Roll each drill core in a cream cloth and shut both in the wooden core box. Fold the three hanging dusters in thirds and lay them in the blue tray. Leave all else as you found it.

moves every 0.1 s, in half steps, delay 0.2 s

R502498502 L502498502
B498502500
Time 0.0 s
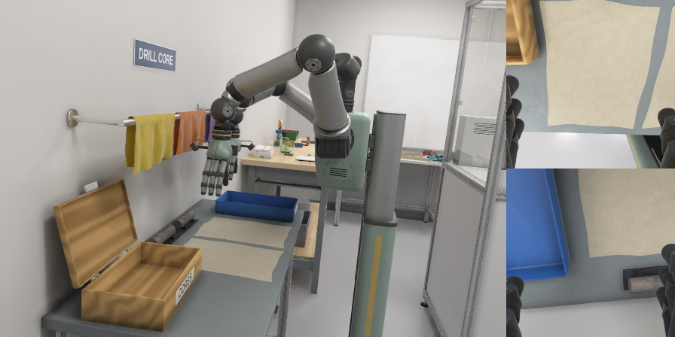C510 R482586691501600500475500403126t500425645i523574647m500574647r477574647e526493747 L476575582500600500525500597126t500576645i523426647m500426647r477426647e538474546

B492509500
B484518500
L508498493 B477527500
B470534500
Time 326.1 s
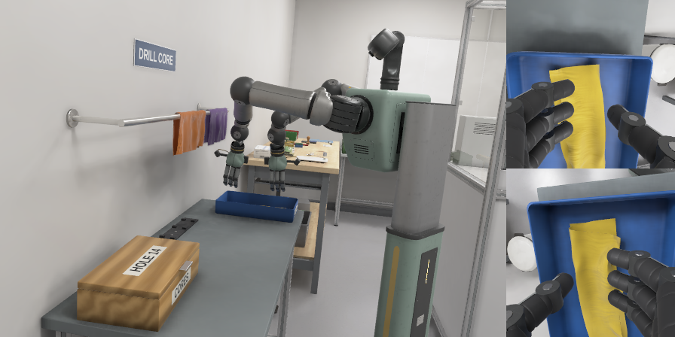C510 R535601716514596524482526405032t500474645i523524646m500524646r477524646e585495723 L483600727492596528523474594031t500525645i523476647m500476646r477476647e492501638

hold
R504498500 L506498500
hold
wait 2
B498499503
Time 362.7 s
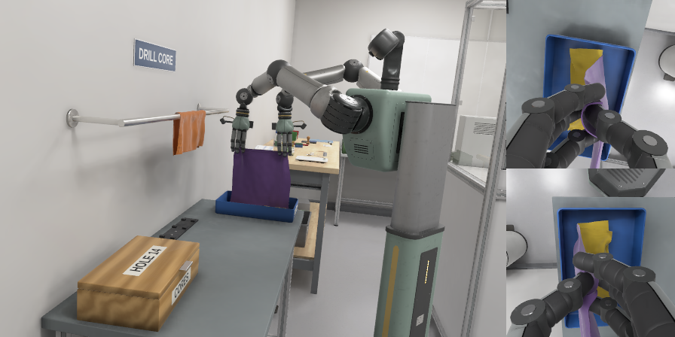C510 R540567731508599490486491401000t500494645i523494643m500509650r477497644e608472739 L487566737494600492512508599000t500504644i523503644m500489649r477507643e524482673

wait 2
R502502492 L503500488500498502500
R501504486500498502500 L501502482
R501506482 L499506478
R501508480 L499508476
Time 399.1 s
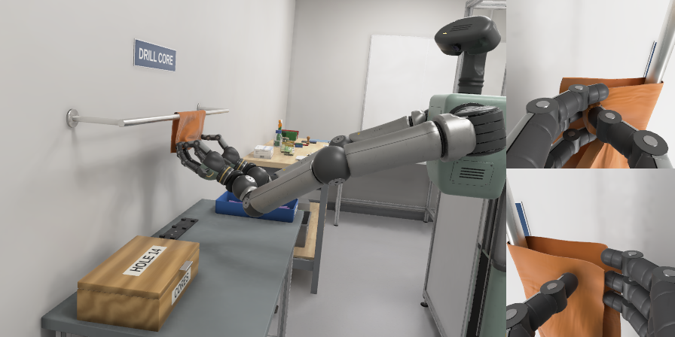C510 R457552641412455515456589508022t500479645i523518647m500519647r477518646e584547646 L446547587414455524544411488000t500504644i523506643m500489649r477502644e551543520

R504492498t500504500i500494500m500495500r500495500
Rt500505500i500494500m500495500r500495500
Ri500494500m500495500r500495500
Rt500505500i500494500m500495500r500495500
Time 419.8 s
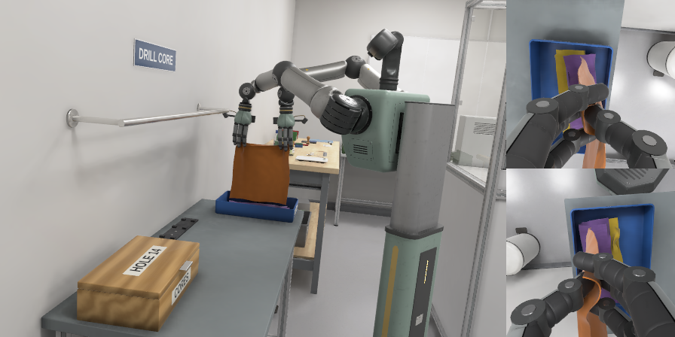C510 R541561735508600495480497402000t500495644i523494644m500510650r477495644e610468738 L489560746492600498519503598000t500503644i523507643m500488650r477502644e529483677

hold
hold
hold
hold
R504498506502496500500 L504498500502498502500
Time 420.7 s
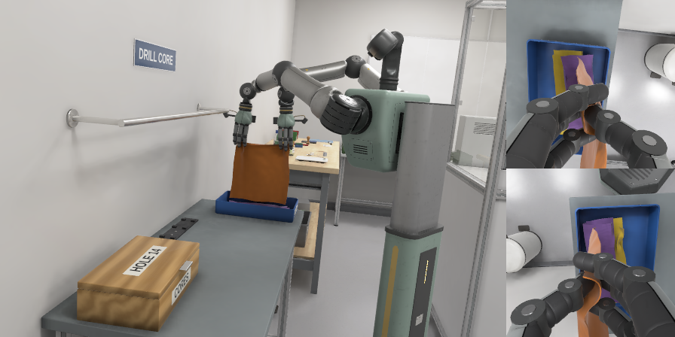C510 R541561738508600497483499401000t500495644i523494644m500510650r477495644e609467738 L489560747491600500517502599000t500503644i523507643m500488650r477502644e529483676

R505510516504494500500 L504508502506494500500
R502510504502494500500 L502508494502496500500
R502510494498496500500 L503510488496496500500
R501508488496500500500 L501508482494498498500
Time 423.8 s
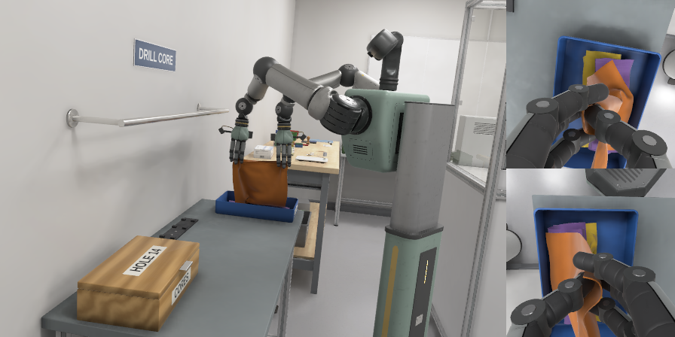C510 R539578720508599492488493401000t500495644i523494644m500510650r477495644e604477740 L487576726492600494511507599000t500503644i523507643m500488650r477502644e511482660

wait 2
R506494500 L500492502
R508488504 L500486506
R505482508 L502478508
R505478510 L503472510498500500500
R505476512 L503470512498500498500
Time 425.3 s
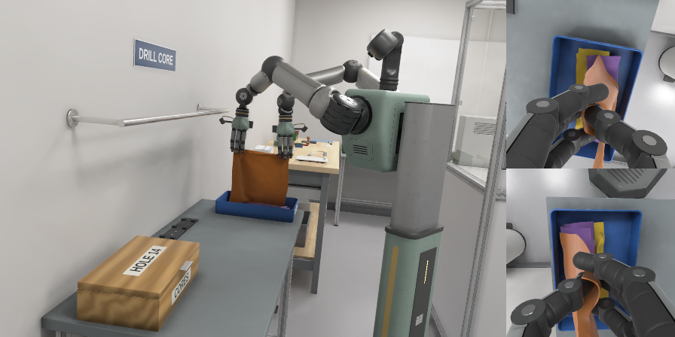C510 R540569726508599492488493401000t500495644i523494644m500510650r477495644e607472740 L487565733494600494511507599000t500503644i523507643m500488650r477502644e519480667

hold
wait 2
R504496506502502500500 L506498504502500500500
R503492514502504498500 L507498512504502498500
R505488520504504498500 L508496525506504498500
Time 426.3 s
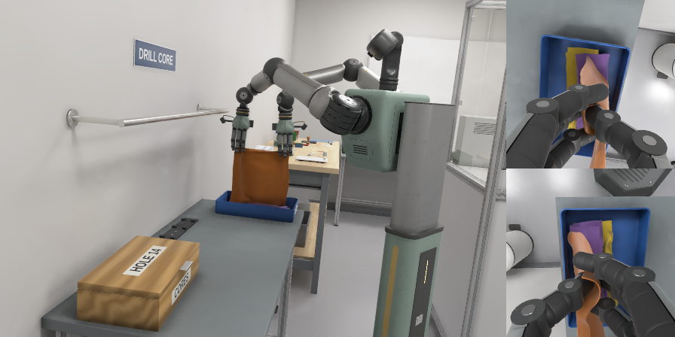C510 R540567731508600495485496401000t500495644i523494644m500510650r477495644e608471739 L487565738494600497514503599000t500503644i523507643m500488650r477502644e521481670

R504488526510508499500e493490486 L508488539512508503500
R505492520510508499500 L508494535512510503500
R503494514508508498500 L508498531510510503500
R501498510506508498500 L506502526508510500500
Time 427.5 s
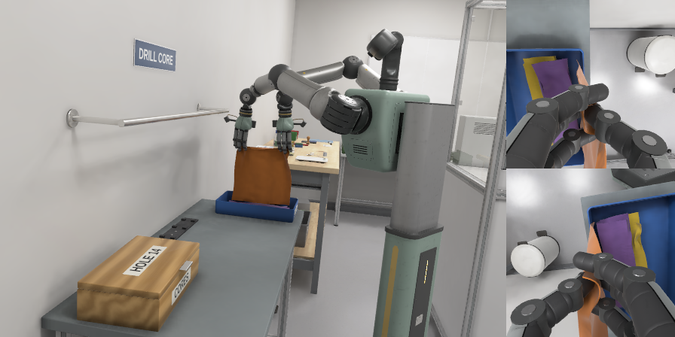C510 R541565741511599506472508404000t500495644i523494644m500510650r477495644e606468736 L490566756493599511528491595000t500503644i523507643m500488650r477502644e525487676

R501506480496492502500 L498504464494492498500
R501506478494492502500 L496502460492492500500
R501506476492494502500 L496504460492492502500
R501506476492494502500 L498504460490490499500
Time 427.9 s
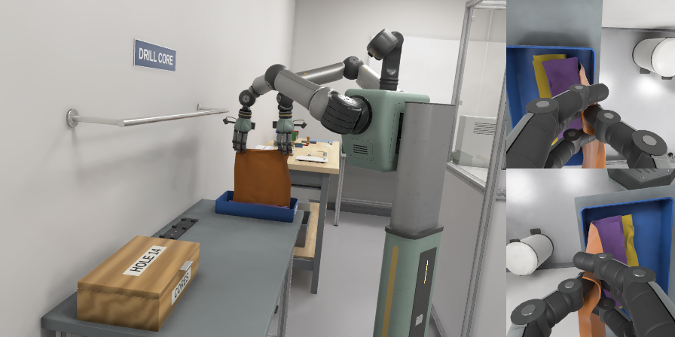C510 R541566737510599503476505403000t500495644i523494644m500510650r477495644e607469737 L489567750493599508524494597000t500503644i523507643m500488650r477502644e522486673

R499508476492492502500 L498504460490490497500
R500510474492494502500 L496506460492492500500
R500512474494494502500 L496510460494494502500
R500514474496494502500 L498514462496494502500
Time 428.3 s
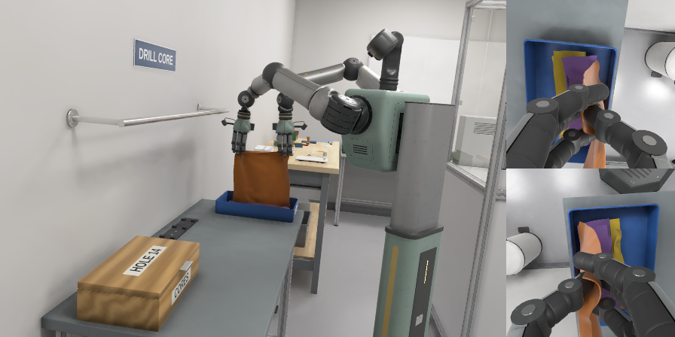C510 R540567732509600498482499402000t500495644i523494644m500510650r477495644e607470738 L488568742493600500518501598000t500503644i523507643m500488650r477502644e519485671

R499518476496496502500 L500514466496494500500
R501520478496498500500 L500514468494496500500
R501518480496498500500 L500514474494498500500
R501514484496498502500 L499512480498498500500
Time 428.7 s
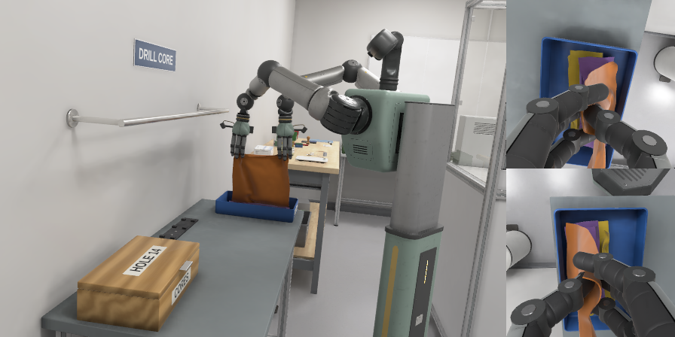C510 R540571727508600494485495401000t500495644i523494644m500510650r477495644e606473739 L487571734492600497513504599000t500503644i523507643m500488650r477502644e514484666

R501510488498498502500 L501508484500498500500
R502504492500498500500 L503502488
hold
hold
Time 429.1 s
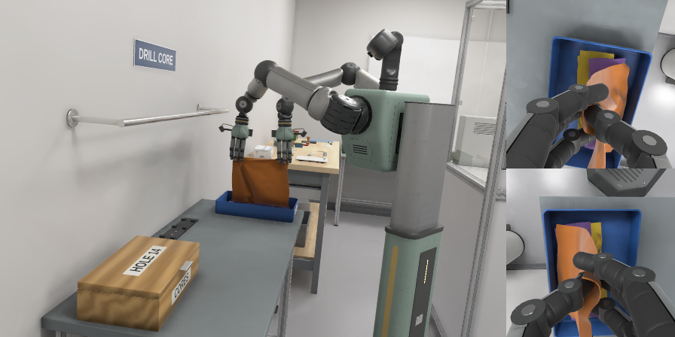C510 R539575724508599492487493401000t500495644i523494644m500510650r477495644e605475740 L486574730493600494511507599000t500503644i523507643m500488650r477502644e512484663

hold
hold
hold
hold
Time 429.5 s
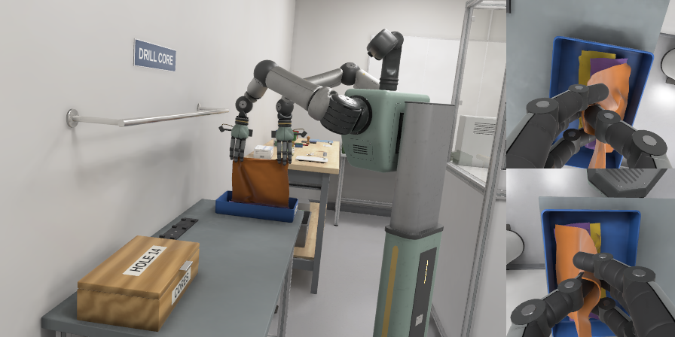C510 R539575723508599492488493401000t500495644i523494644m500510650r477495644e605475740 L486574729493600494511507599000t500503644i523507643m500488650r477502644e511484663

hold
R500504494 L502502492500498502500
R501508490500498500500 L503506488498498502500
R499512484 L501510482
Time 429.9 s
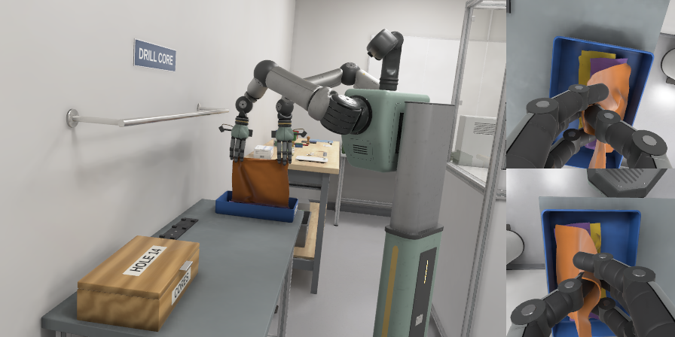C510 R539575723508599492487493401000t500495644i523494644m500510650r477495644e605475740 L486574729493600494511507599000t500503644i523507643m500488650r477502644e512484663

R499514480 L499514478500498500500
R501516478 L500514474e487500485
R501516480500498502500 L502512474
R501514482 L501512478500498500500
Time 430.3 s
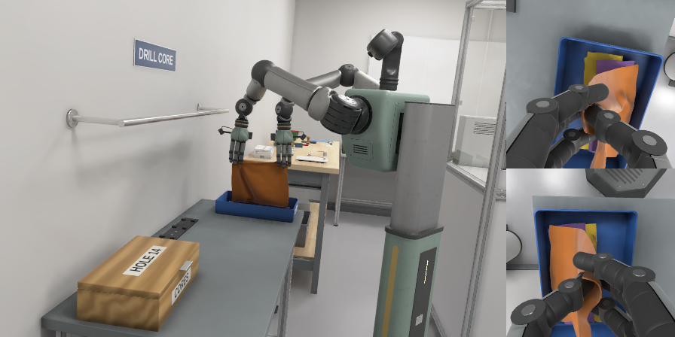C510 R539578720508599492488493401000t500495644i523494644m500510650r477495644e603477739 L486577725492599493510507599000t500503644i523507643m500488650r477502644e509485660

R501512486 L501512482
R501508490 L501508488
R502506492 L500504492
L502500496
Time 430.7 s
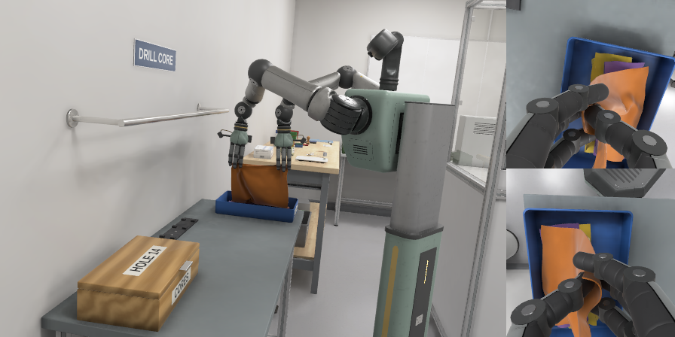C510 R538581716508599492489493401000t500495644i523494644m500510650r477495644e602479739 L486580721492599493509507599000t500503644i523507643m500488650r477502644e506484657

hold
hold
hold
R502498500
hold
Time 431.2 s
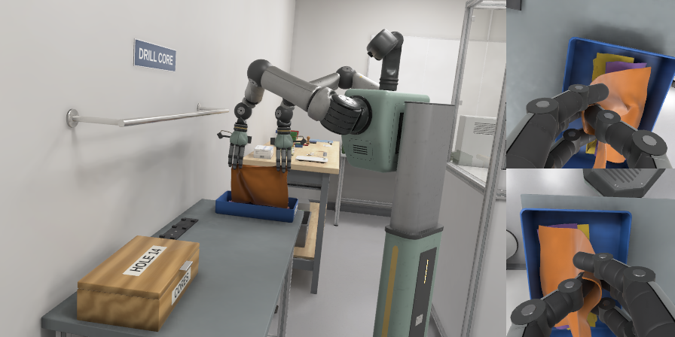C510 R538582716508599492489493401000t500495644i523494644m500510650r477495644e601479739 L486581721492599493509507599000t500503644i523507643m500488650r477502644e506485656

R502498498502498500500 L502498498500502500500
R504496498502492498500 L502496500500508500500
R504496498500486498500 L502496500502514500500
R504498498500482500500 L502496500502520500500
R504500500500480500500e495490486 L502498500500524500500
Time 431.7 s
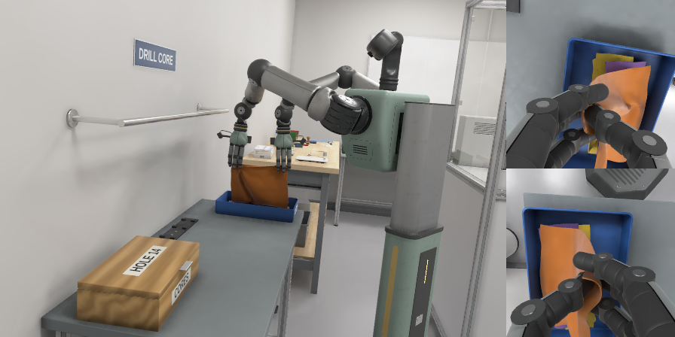C510 R538581715509599493493493400000t500495644i523494644m500510650r477495644e601479738 L485581721492599494513507599000t500503644i523507643m500488650r477502644e506484656

R504498500500478500500 L502498502500524500500
R504498498500478500500 L502498502500524500500
R506498498500478500500 L500498500500524500500
R506498498500482500500 L502498500500520502500e498506502
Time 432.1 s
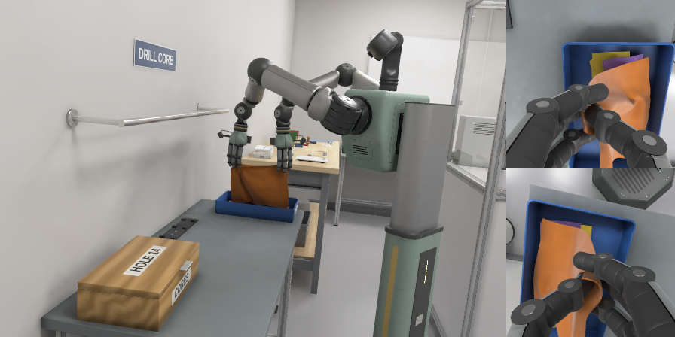C510 R539581716510599494509493401000t500495644i523494644m500510650r477495644e600477736 L485581721491600496530507595000t500503644i523507643m500488650r477502644e506483655

R504498498500486500500 L502498500500516502500
R502498500500490500500 L502498500500512500500
R502498500
L504498498e498512504
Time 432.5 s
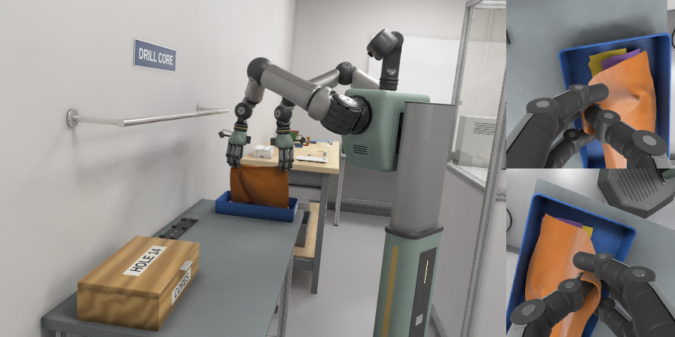C510 R539581715511599495521493403000t500495644i523494644m500510650r477495644e600475734 L485581722490599497543507590000t500503644i523506643m500488650r477502644e505483654

hold
hold
hold
hold
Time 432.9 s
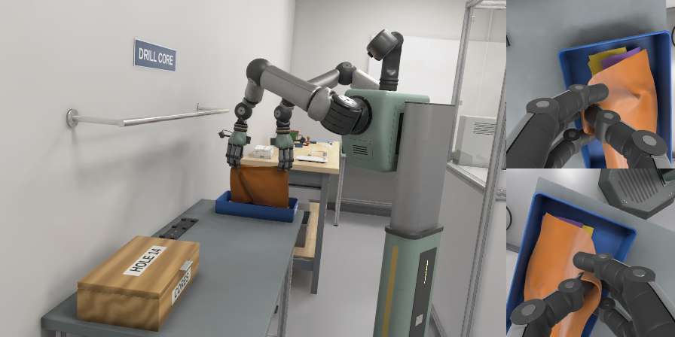C510 R539581715511599495522493403000t500495644i523494644m500510650r477495644e599475734 L485581721490599497544507589000t500503644i523506643m500488650r477502644e505484654

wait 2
R506494504 L504492506
R507490508500500502500 L503486512500500498500
R509482515502500502500 L505482516
R507478516 L505480518
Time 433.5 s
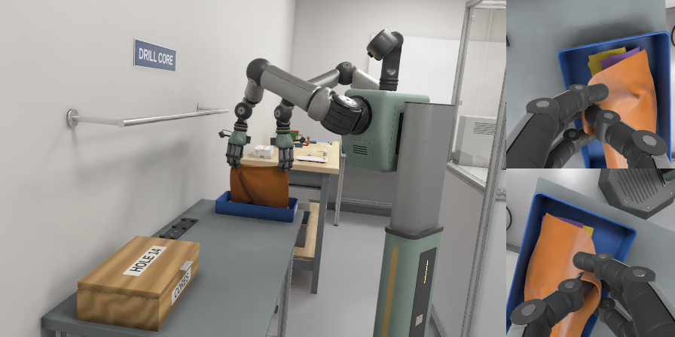C510 R539581716511599495522493403000t500495644i523494644m500510650r477495644e600475734 L485580722490599497544507589000t500503644i523506643m500488650r477502644e505484655

R507474518 L505476520502500500500
R507472520 L505474520502502500500
R507472522 L503474520
R509474521502502500500 L503476522
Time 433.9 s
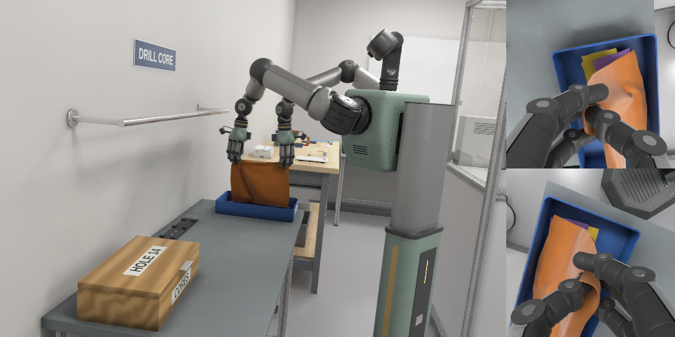C510 R540577719510599496522494403000t500495644i523494644m500510650r477495644e602472735 L485576726492600497545506589000t500503644i523506643m500488650r477502644e508483658

R507476518 L503478520
R507478514 L505482516502500500500
R505484508 L503486510
R504490504 L502490504
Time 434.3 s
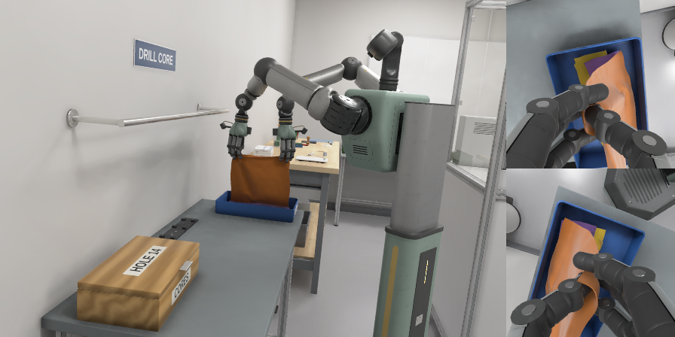C510 R541571724510599497521495402000t500495644i523494644m500510650r477495644e605469735 L486571731492600498545506589000t500503644i523506643m500487650r477503644e512482662

hold
hold
hold
R504498498
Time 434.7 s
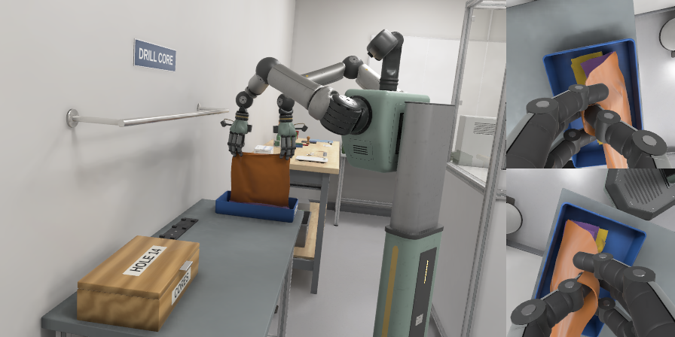C510 R541569726510599497521495402000t500495644i523494644m500510650r477495644e606468735 L486569733492600499545505589000t500503644i523506643m500487650r477503644e513482663

hold
hold
hold
hold
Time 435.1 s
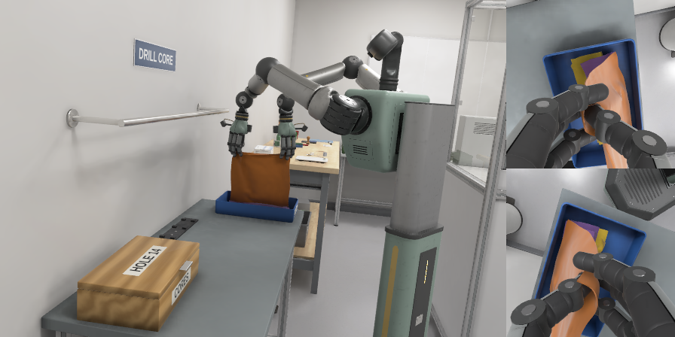C510 R541569726510599497521495402000t500495644i523494644m500510650r477495644e606468735 L486569733492600499545505589000t500503644i523506643m500487650r477503644e513482663

hold
R504494502 L502496502500502500500
R504490506502502502500 L503492508
R503486512 L505486514502502500500
R505484516502502500500 L507482520502502500500
R507482518502502500500 L507480522502504500500
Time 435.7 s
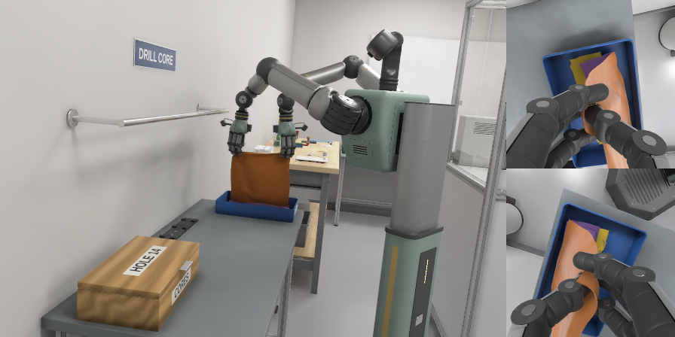C510 R541568727509600497521495402000t500495644i523494644m500510650r477495644e607468735 L486569734492600499546505589000t500503644i523506643m500487650r477503644e514482664

R505482520504502502500 L505480524502504500500
R505480520504502502500 L505478524502502498500
R507480520504502500500 L507480524502502498500
R507482518502502500500 L507482522504502498500
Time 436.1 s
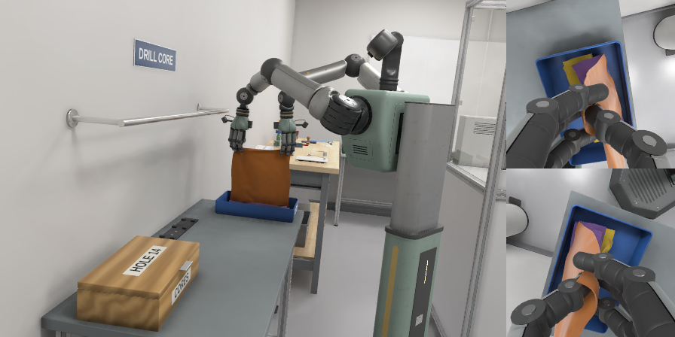C510 R541565731509600499520497402000t500495644i523494644m500510650r477495644e608466735 L486565739492600501548503587000t500503644i523506643m500487650r477503644e518482668

R505484516502502500500 L505482520
R503486512502502500500 L503486514502502500500
R503490508502502500500 L505488510
R504494504
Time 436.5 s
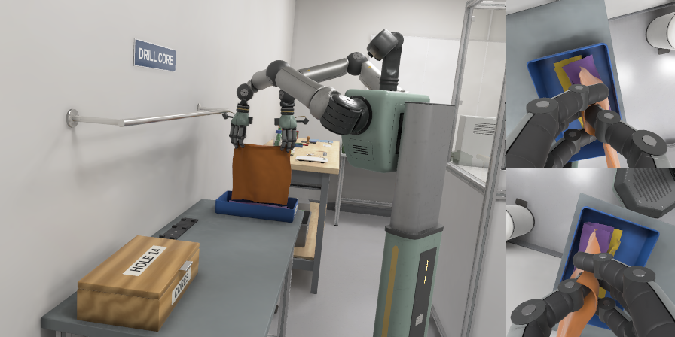C510 R542561735508600501518499402000t500495644i523494644m500510650r477495644e610464735 L487561745494600503549501587000t500503644i523506643m500487650r477503644e524483673

hold
hold
L502498496
hold
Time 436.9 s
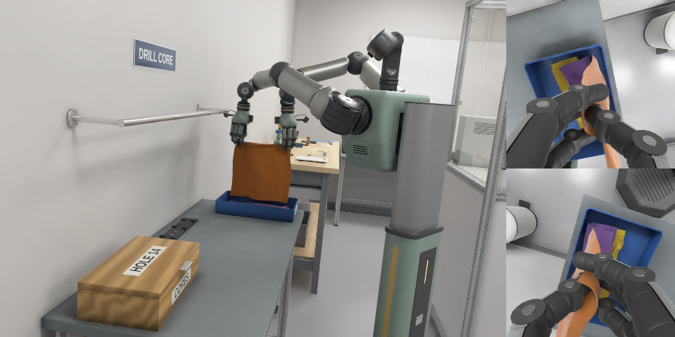C510 R542560737508600501517500401000t500495644i523494644m500510650r477495644e610463735 L487559747494600503550501587000t500503644i523506643m500487650r477503644e526484675

hold
hold
hold
hold
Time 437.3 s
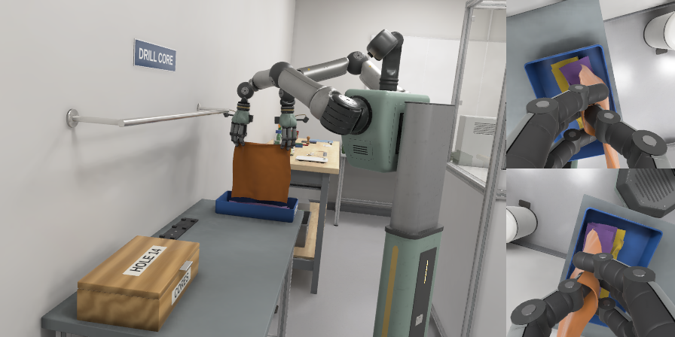C510 R542560737508600501517500401000t500495644i523494644m500510650r477495644e610463735 L487559747494600503550501587000t500503644i523506643m500487650r477503644e526484675

hold
hold
hold
hold
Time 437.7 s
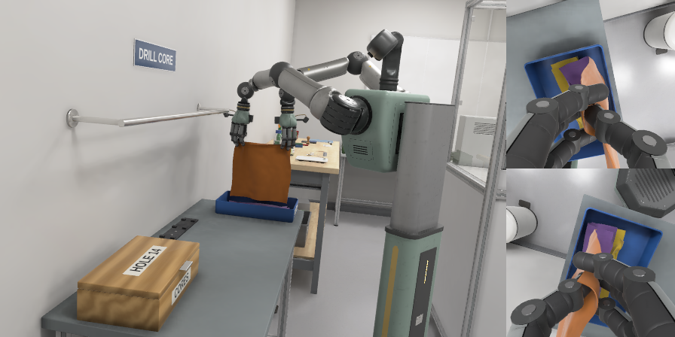C510 R542560737508600501517500401000t500495644i523494644m500510650r477495644e610463735 L487559747494600503550501587000t500503644i523506643m500487650r477503644e526484675

hold
hold
hold
hold
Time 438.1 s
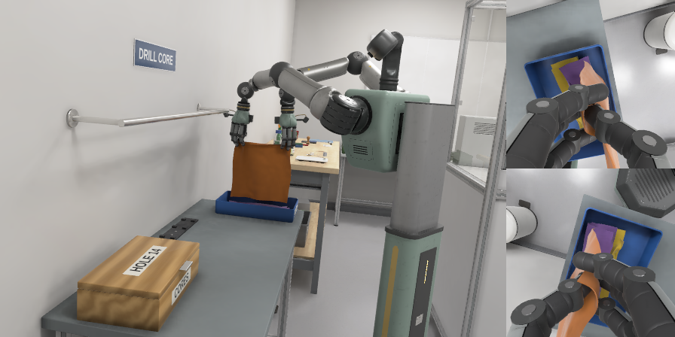C510 R542560737508600501517500401000t500495644i523494644m500510650r477495644e610463735 L487559747494600503550501587000t500503644i523506643m500487650r477503644e526484675

hold
hold
hold
hold
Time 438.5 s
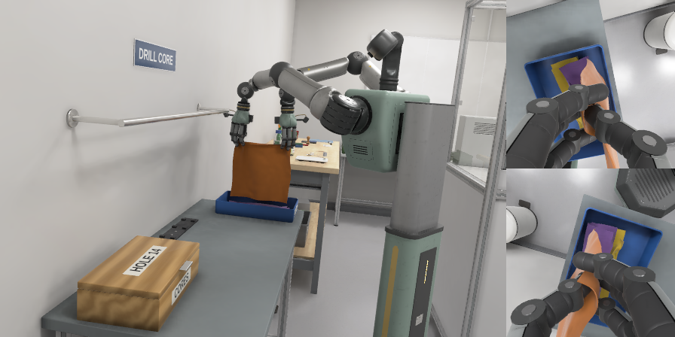C510 R542560737508600501517500401000t500495644i523494644m500510650r477495644e610463735 L487559747494600503550501587000t500503644i523506643m500487650r477503644e526484675

hold
hold
hold
hold
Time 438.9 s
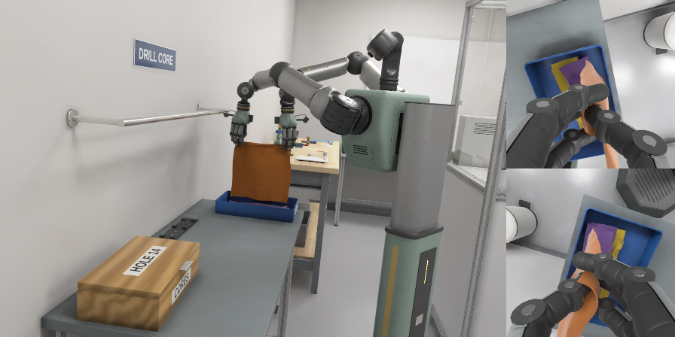C510 R542560737508600501517500401000t500495644i523494644m500510650r477495644e610463735 L487559747494600503550501587000t500503644i523506643m500487650r477503644e526484675

hold
hold
hold
hold
